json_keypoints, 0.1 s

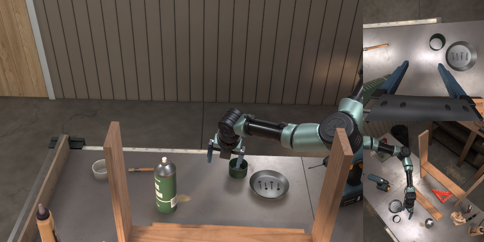R 314 -302 135, -22 -29 -93, -61 78 -10, 80. Camera 1096 431 1113, -51 -61 -61, -76 65 -2
{"arm": {"points": [339.8, -266.8, 246.2, 344.2, -341.2, 139.7, 282.8, -263.0, 129.4]}}

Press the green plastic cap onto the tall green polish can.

{"arm": {"points": [330.0, -253.3, 218.4, 326.2, -336.0, 118.1, 259.4, -262.1, 109.6]}}
